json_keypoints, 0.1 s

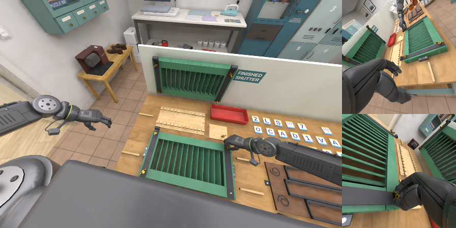R 400 -246 63, 0 -1 -100, 51 86 -1, 7, tips 11 27 104, 20 46 105, 5 49 105, -8 36 47, -18 35 43. L 303 395 211, 0 0 -100, -51 86 0, 53, tips 13 -6 104, 20 -72 105, 6 -72 105, -8 -34 55, -18 -33 50. Base. Camera 122 17 689, 56 13 -82, 22 -98 0
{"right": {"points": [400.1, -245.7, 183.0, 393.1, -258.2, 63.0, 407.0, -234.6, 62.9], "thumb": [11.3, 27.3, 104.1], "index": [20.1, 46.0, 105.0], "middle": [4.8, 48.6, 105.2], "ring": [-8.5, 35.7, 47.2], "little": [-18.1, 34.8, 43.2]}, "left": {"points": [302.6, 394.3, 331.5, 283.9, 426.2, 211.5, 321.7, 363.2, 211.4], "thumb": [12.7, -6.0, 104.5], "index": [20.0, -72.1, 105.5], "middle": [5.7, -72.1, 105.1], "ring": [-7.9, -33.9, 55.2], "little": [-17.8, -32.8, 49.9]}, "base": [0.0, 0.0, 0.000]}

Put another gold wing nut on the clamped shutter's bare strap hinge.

{"right": {"points": [400.8, -245.6, 184.6, 394.5, -253.0, 64.6, 407.4, -237.7, 64.6], "thumb": [13.3, 36.0, 101.7], "index": [19.4, 43.5, 104.2], "middle": [4.5, 43.2, 103.2], "ring": [-8.6, 35.9, 46.8], "little": [-17.8, 34.8, 43.3]}, "left": {"points": [303.1, 394.0, 331.5, 284.3, 425.8, 211.6, 322.1, 362.8, 211.4], "thumb": [12.8, -5.6, 104.5], "index": [20.0, -72.3, 105.5], "middle": [5.7, -71.6, 105.2], "ring": [-7.9, -33.9, 55.3], "little": [-17.4, -32.9, 49.3]}, "base": [0.0, 0.1, 0.000]}
